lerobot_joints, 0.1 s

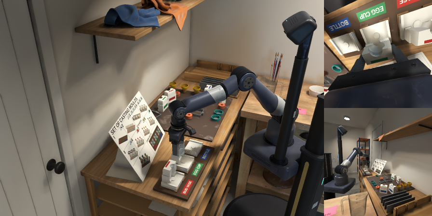R joints -75 54 48 -3 81 -135, 227 568 118, 3 -6 -100, -51 86 -7, 74. Torso joints 511. Base. Camera -743 1324 1050, 72 -49 -50, -57 -82 -1
{"j1.pos": -74.6, "j2.pos": 54.4, "j3.pos": 47.8, "j4.pos": -2.6, "j5.pos": 80.6, "j6.pos": -135.4, "grip.pos": 67, "t1.pos": 511.0, "forward.pos": 0.0, "left.pos": 0.0, "turn_left.pos": 0.0}

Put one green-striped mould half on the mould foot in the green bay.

{"j1.pos": -74.7, "j2.pos": 54.9, "j3.pos": 48.6, "j4.pos": -2.2, "j5.pos": 79.2, "j6.pos": -135.4, "grip.pos": 58, "t1.pos": 511.1, "forward.pos": 0.0, "left.pos": 0.0, "turn_left.pos": 0.0}
